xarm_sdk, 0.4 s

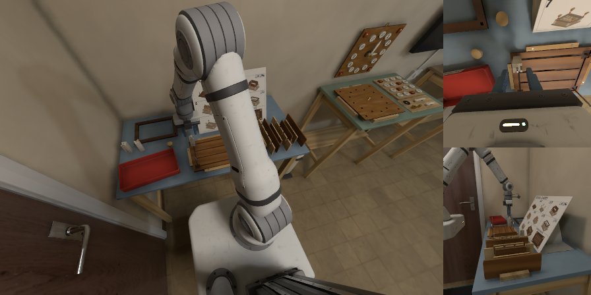R 529 151 115, 0 1 -100, 0 -100 -1, 40. Base. Camera -7 132 738, 54 -15 -83, -26 -97 0
arm.set_servo_cartesian([528.7, 151.1, 114.7, -179.7, -0.1, 0.2])
arm.set_gripper_position(306)
base.move(0.0, 0.0, 0.0)

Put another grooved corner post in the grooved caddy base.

arm.set_servo_cartesian([537.4, 201.4, 136.6, -179.6, 0.1, 4.2])
